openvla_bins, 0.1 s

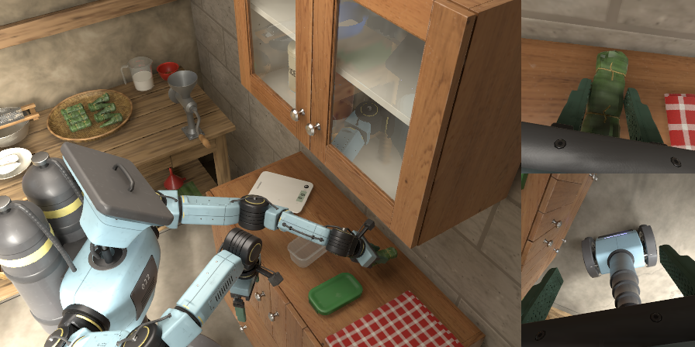R -31 318 1293, 5 73 68, -26 67 -69, 110. L 383 261 1620, 72 27 64, 37 63 -69, 39. Camera 1402, -5 -73 -68

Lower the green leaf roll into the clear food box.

128 128 128 128 128 128 255 111 122 128 128 124 124 83
